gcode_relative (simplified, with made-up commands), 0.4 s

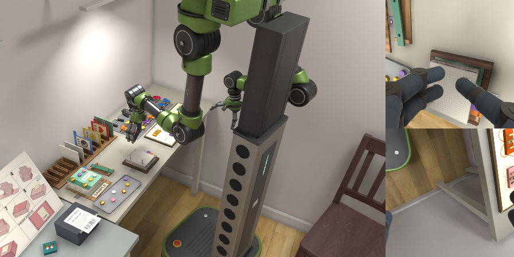R 190 -221 129, 41 0 -91, 91 0 41, 126, tips 0 -75 146, 12 74 147, -12 74 147. L 417 204 99, -10 41 -91, 21 -88 -43, 12, tips 0 15 146, 12 -14 147, -12 -14 147. Base. Camera -586 1140 1179, 47 -66 -59, -78 -62 8

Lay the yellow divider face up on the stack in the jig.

T1 G91 G1 X0.3 Y0.0 Z-0.1
T2 G91 G1 X82.1 Y42.8 Z14.2 A-9.7 B-2.2 C0.3 S12.1
